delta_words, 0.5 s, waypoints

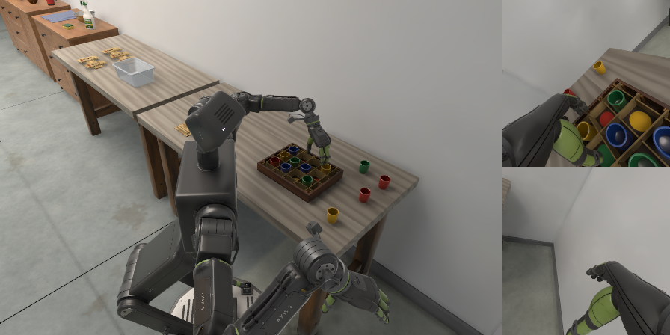R 219 719 417, 0 100 0, 100 0 5, 96, tips 15 -12 123, 21 106 124, 4 106 125, -13 107 122, -28 104 102. L 276 898 1220, 0 100 -1, -52 0 85, 77, tips 15 0 124, 24 -93 125, 6 -93 125, -9 -40 66, -21 -39 59. Base. Camera 1012, 0 62 79, 100 0 0

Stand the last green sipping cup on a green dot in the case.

R down 1 tipaway 0 L right 128 down 3 away 26 ccw 33 open 1t500500500i500500500m500500500r500500499l500500500 B500500500
